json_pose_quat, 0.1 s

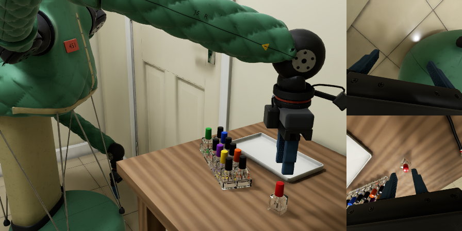R 876 -561 929, 0 0 -100, 23 -97 0, 34. L 192 238 243, 16 -1 -99, -21 -98 -2, 110. Camera 828 -1219 1282, -23 90 -38, 97 25 -1
{"right": {"position": [0.876, -0.561, 0.929], "rotation": [0.000, 0.993, 0.118, 0.000], "gripper": 0.034}, "left": {"position": [0.192, 0.238, 0.243], "rotation": [0.002, -0.991, 0.107, -0.081], "gripper": 0.110}}

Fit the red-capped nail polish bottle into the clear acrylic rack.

{"right": {"position": [0.872, -0.566, 0.913], "rotation": [0.000, 0.994, 0.109, -0.001]}, "left": {"rotation": [0.001, -0.991, 0.107, -0.082]}}
